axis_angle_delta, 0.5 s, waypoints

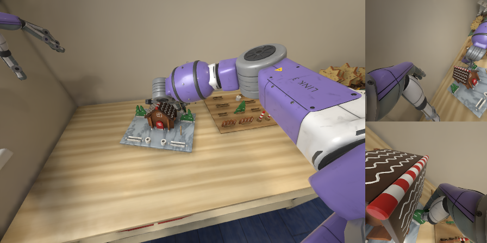R 606 -253 80, -18 -31 -93, 79 -61 5, 0, tips 15 38 124, 16 56 126, 6 45 62, -10 43 55. L 650 151 374, 17 -20 -97, -63 74 -26, 96, tips 15 12 123, 21 -106 124, 4 -106 125, -13 -107 122. Base. Camera 160 -35 513, 64 -30 -71, -43 -91 0

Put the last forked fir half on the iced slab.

right position: 0.0 0.0 -0.6; rotation: -0.28 -0.05 0.96 0.1; thumb: 0.1 0.8 -0.3; index: 0.1 -0.8 -0.3; middle: 0.0 0.0 0.0; ring: 0.0 0.0 0.0
left position: 0.0 0.0 0.0
base: 0.0 0.0 0.0
